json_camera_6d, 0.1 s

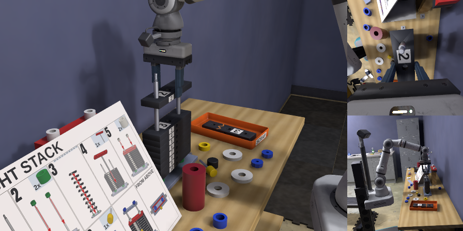R -15 -63 960, 0 92 39, -89 -17 42, 50. Camera 1378, 0 -92 -39
{"arm": {"position": [-0.015, -0.063, 0.960], "rotation": [-0.455, 0.350, -0.819, -0.891, -0.175, 0.420], "gripper": 0.050}}

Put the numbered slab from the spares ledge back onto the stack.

{"arm": {"position": [-0.014, -0.030, 0.973], "rotation": [-0.455, 0.350, -0.819, -0.891, -0.175, 0.420], "gripper": 0.040}}
